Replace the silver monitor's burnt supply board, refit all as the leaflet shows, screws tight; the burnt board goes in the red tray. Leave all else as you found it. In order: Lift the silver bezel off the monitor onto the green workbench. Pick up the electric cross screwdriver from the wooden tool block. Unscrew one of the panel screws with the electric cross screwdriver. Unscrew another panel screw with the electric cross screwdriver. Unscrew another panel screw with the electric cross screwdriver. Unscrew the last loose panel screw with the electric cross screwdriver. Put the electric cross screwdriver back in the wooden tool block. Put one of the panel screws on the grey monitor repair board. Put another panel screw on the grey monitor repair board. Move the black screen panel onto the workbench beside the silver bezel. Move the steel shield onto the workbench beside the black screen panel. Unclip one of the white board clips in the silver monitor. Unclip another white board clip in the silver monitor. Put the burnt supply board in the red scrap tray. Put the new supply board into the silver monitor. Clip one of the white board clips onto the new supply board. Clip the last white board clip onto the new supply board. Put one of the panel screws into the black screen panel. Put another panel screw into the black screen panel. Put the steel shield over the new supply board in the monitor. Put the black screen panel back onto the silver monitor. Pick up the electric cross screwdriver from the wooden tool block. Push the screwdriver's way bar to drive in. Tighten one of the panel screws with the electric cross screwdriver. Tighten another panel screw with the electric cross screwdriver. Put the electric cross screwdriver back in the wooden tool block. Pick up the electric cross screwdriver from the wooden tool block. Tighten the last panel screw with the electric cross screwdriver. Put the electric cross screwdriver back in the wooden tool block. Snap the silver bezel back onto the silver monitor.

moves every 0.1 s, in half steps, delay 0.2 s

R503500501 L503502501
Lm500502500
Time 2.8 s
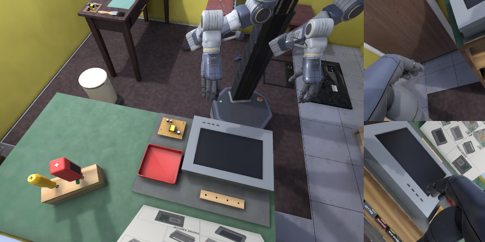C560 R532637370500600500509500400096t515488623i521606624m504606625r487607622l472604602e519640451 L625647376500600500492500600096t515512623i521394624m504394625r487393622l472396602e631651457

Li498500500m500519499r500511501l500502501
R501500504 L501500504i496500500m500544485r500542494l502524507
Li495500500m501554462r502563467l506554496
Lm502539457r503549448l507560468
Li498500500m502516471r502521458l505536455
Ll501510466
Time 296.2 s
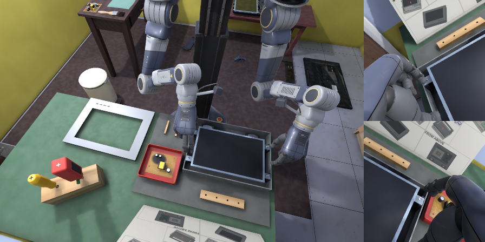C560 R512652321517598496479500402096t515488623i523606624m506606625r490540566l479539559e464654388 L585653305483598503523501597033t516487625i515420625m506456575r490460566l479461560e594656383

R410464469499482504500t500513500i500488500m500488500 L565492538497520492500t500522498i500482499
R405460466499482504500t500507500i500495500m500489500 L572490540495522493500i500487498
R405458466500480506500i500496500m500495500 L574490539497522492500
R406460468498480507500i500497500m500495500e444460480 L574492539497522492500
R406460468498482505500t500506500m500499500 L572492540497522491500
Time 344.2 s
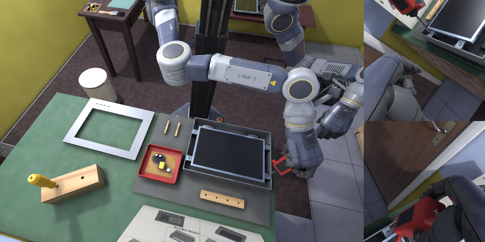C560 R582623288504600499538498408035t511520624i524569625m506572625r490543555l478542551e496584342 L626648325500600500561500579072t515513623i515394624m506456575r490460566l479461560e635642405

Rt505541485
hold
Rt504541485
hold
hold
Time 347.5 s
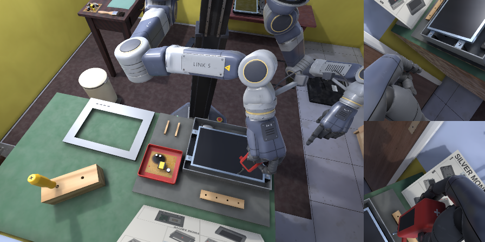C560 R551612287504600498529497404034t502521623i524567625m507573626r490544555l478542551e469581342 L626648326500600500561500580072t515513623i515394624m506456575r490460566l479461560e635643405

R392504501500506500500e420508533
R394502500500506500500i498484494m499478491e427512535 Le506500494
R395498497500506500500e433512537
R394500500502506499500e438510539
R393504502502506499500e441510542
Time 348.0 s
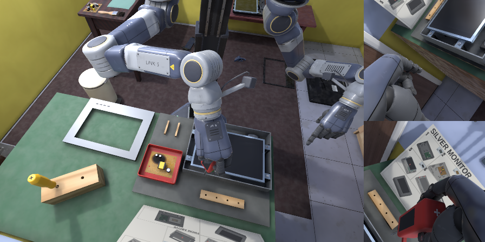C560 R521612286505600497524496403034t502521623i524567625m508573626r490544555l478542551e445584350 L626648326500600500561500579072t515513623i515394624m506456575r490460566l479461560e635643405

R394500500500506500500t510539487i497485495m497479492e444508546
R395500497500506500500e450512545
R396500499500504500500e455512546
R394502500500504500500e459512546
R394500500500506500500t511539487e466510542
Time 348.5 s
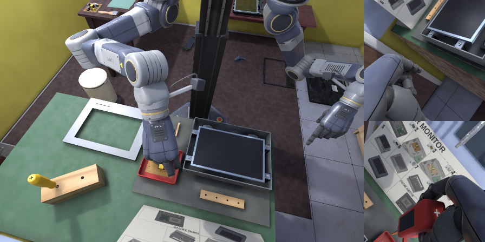C560 R492612285505600497518496402033t502521623i525566625m509572625r490544555l478542551e429588362 L626648326500600500561500579072t515513623i515394624m506456575r490460566l479461560e635642405

R396500499500506500500e473512537
R396502499500506500500e475508537
R396500499500506500500e478502533
R396500499500506500500t512540487e483506529
R396500499500506500500e487504524
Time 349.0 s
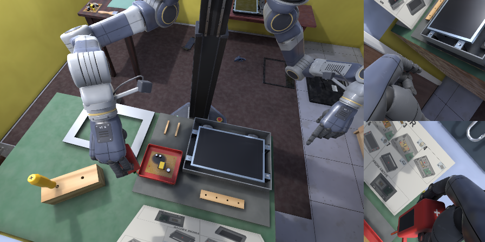C560 R463613284506600497513497401034t502521623i525566625m509572625r490544555l478542551e419592375 L626648326500600500561500580072t515513623i515394624m506456575r490460566l479461560e635642405

R396502499500506500500e490500519
R396502499500506500500e492496513
R396500499500506500500e495496510
R400498500498506501500e496492508
R420498501498506501500e498488501
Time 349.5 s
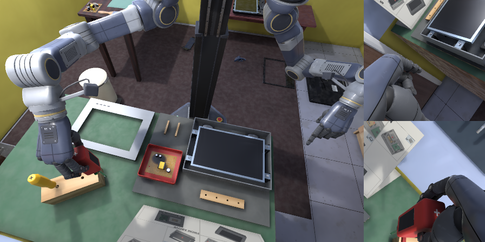C560 R434614283506600497508497400034t503521623i525567625m509572626r490543555l478542551e415593381 L626648326500600500561500580072t515513623i515394624m506456575r490460566l479461560e635642405

R441498500
R468500501
hold
R503498503
Rt512540486m496478491
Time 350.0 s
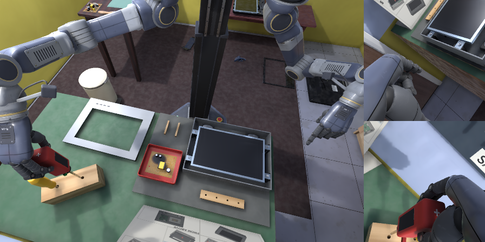C560 R414614282506600496504496400034t503521623i525567625m509572626r490543555l478542551e414592382 L626648326500600500561500580072t515513623i515394624m506456575r490460566l479461560e635642405

hold
hold
R503498503
R505498502
hold
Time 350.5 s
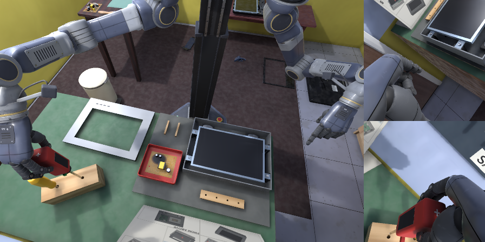C560 R414614282506600496504496400035t505520623i524567625m507572626r490543555l478542551e414592382 L626648326500600500561500580072t515513623i515394624m506456575r490460566l479461560e635642405

hold
hold
R499502504501496502500
R498508507501492502500
R498514507501492502500t509541485
R498518505501494502500
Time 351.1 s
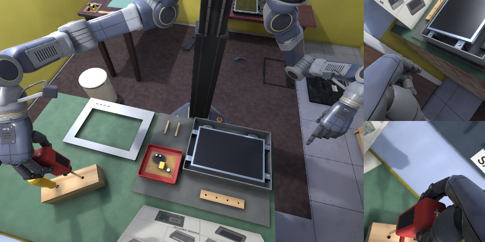C560 R414614282506600497505496400035t505520623i524567625m507572626r490543555l478542551e414592382 L626648326500600500561500580072t515513623i515394624m506456575r490460566l479461560e635642405

R498526505
R499536504500498500500
R501552504
R501564502t508540485e504532505
R501556502e503524508
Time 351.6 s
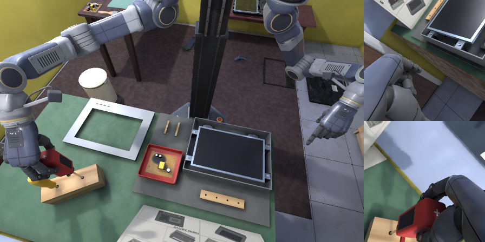C560 R414621283505600498510497401034t505520623i524567625m507572626r490543555l478542551e415596383 L626648326500600500561500580072t515513623i515394624m506456575r490460566l479461560e635642405

R501536504e501514504
R503516503
R503504503
hold
R501498502
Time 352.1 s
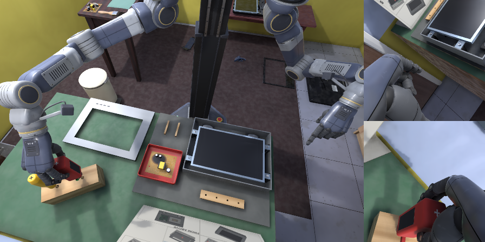C560 R414633283505600498510497401034t504520623i524567625m507572626r490543555l478542551e415603385 L626648326500600500561500580072t515513623i515394624m506456575r490460566l479461560e635642405

R501500502t506531491i498488496m499483494
Rt502511498i499496499m500494498
Rt500499500i500501500m500501500
Rt500498500i500502500m500502500
Rt500498500i500503500m500503500
Rt500497500i500504500m500504500
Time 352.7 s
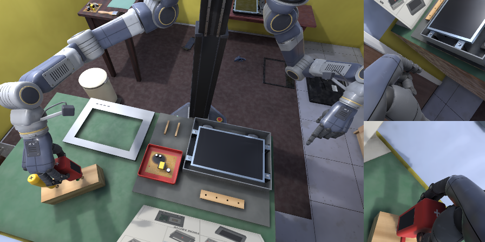C560 R414634283505600498510497401037t504519623i524568625m507573626r490543555l478542551e415603385 L626648326500600500561500579072t515513623i515394624m506456575r490460566l479461560e635642405

Rt506490500i500512500m499510500r500498504l500498504
Rt508491501i500513500m499509500l500499503
Rt508494501m500505500r500498507l501498505
Rt505499501r500500504l501499503
Rt503501500r500500502
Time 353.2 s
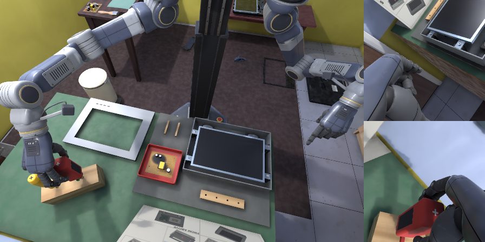C560 R414633283505600497510497401057t509510624i524581625m506583626r490542559l478540553e415603385 L626648326500600500561500580072t515513623i515394624m506456575r490460566l479461560e635642405

Rt502501500r500500502l500500502
hold
Rt501500500r500500502
Rr500500503l501500502
R501502502500498500500
R501502502501490502500r500499503
R501502502501480504500
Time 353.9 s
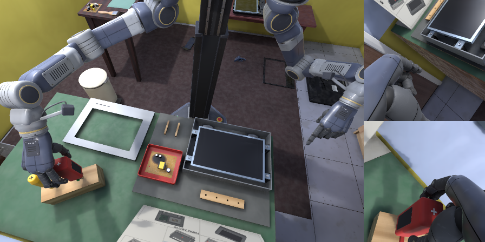C560 R414633283505600497511497401060t515509624i524584625m507585626r490541565l479539559e415603385 L626648326500600500561500579072t515513623i515394624m506456575r490460566l479461560e635642405

R499504504501474504500
R499504504502472506500
R499502503502474506500
R499502503501480504500r500500499
R501502504501488502500
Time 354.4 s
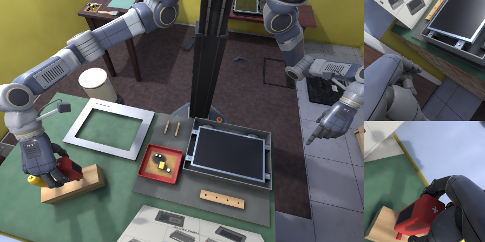C560 R413634283501600500531499405060t515509624i524584625m507585626r490540567l479539559e417602381 L626648326500600500561500580072t515513623i515394624m506456575r490460566l479461560e635642405

hold
hold
Rt500505500i500496500m500495499
Ri500495500
Rt500505500i500495500m500495500
Rt500504500i500495500m500495500
